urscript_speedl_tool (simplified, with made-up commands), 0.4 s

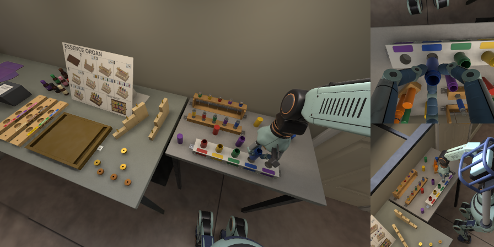R 276 489 223, 0 100 0, -63 0 78, 22, tips 0 -18 146, 17 10 146, -17 10 146. Base. Camera 592, 0 81 59, 100 0 0

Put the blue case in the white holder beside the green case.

speedl(in_tool([0.003, -0.004, 0.050, 0.02, 0.01, 0.00]), a=5)
rq_move(242)
set_thumb([0.000, 0.000, 0.000])
set_index([0.000, 0.000, 0.000])
set_middle([0.000, 0.000, 0.000])
set_base([0.000, 0.000, 0.000])
